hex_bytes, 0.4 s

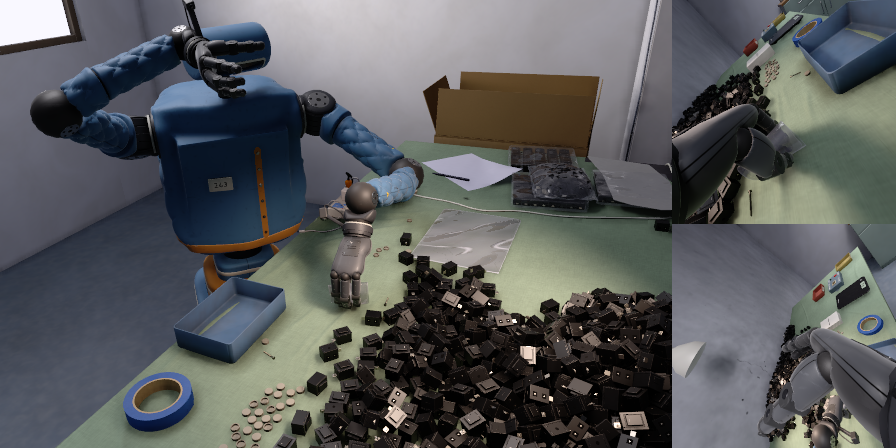R -177 162 1050, 96 2 -27, -26 30 -92, 96, tips 17 -13 122, 29 106 124, 6 107 125, -18 107 121. L -13 655 956, 0 100 -2, 27 2 96, 0, tips 17 -40 122, 24 -56 124, 6 -58 124, -13 -53 121. Camera 1420, -2 44 90, 100 5 0

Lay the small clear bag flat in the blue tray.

80080080080080080000080080080080080080080080080080080080080E7F06DD800800800FFF800800800800800800800800800800800800
